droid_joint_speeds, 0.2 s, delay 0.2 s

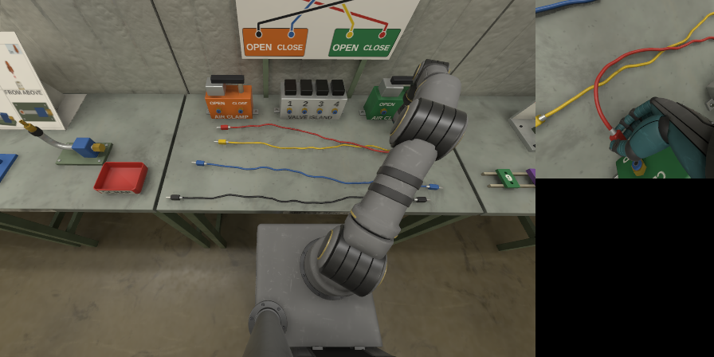R joints 30 47 -1 64 -6 56 -125, 521 -337 54, 17 -74 -65, -1 66 -76, 10, tips 13 27 105, 18 50 105, 3 50 105. Torso joints 505. Base. Head 0 62. Camera 4 158 618, 47 0 -88, 0 -100 0

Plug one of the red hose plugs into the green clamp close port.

[-0.01, 0.16, 0.01, -0.28, -0.01, 0.16, -0.03, 1.00, -0.001, -0.011, 0.001, 0.000, 0.006, 0.006, 0.000, 0.000, 0.000, 0.000, 0.000, 0.000, 0.00, 0.00, 0.00]
